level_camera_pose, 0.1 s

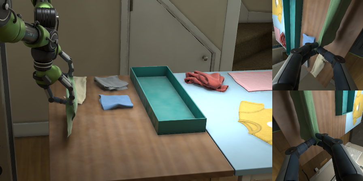R -208 615 1334, 58 81 11, 81 -59 6, 0, tips 0 -12 143, 12 1 146, -12 3 146. L -244 603 1549, 58 81 11, -76 58 -29, 0, tips 0 5 146, 12 -6 147, -12 -8 146. Base. Camera 788, 1 39 92, 100 -4 0
R448654584558581511581441506000t500500500i500500500m500500500 L439651637558581511424558471000t500500500i500500500m500500500 B500500500

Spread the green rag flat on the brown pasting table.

R449656584560580511579440506001t500509497i500493496m500492496 L440654638560580511425560472000t500486494i500512495m500508497
